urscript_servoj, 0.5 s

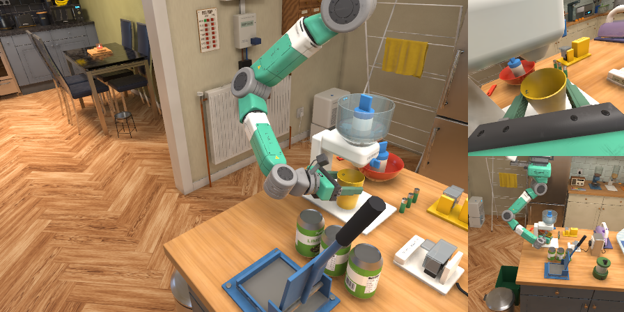R joints -23 53 -137 106 -66 84 -112, -121 69 93, -39 -89 -25, -92 40 0, 65. Torso joints 531. Base. Camera -513 765 640, 69 -51 -51, -62 -79 -5
servoj([-0.3980, 0.9303, -2.3837, 1.8570, -1.1552, 1.4673, -1.9598])
rq_move(103)
set_torso([0.531])
set_base([0.000, 0.000, 0.0000])

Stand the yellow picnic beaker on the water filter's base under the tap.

servoj([-0.3892, 0.9137, -2.4278, 1.8690, -1.1819, 1.4299, -1.9548])
rq_move(13)
